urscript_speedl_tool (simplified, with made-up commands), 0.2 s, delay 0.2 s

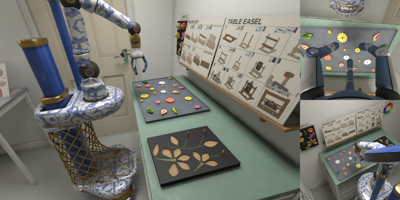R -93 288 918, 0 100 0, 26 0 97, 55, tips 0 -39 146, 29 17 146, -29 17 146. Base. Camera 470, -3 49 87, 100 6 0

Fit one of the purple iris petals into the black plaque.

speedl(in_tool([0.009, 0.011, 0.143, 0.03, 0.01, 0.04]), a=5)
rq_move(193)
set_thumb([0.000, 0.035, 0.001])
set_index([0.006, 0.007, 0.005])
set_middle([-0.006, 0.007, 0.005])
set_base([0.000, 0.000, 0.00])
